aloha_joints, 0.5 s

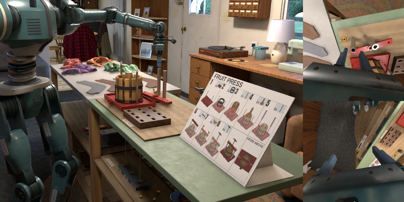R joints -23 135 52 99 -46 99 -138, 381 -249 520, 0 0 -100, 0 100 0, 110. L joints 97 81 -110 72 -85 78 20, 405 599 192, 0 -1 -100, 50 -87 1, 36. Torso joints 484. Base. Camera 1194 -1125 519, -42 86 -28, 90 44 1
[1.691, 1.411, -1.916, 1.259, -1.475, 1.364, 0.352, 0.32, -0.407, 2.363, 0.903, 1.725, -0.803, 1.729, -2.410, 1.00, 0.484, 0.000, 0.000, 0.000]

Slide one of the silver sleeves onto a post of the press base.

[1.658, 1.403, -1.926, 1.250, -1.469, 1.321, 0.346, 0.32, -0.408, 2.364, 0.903, 1.724, -0.802, 1.729, -2.410, 1.00, 0.484, 0.000, 0.000, 0.000]
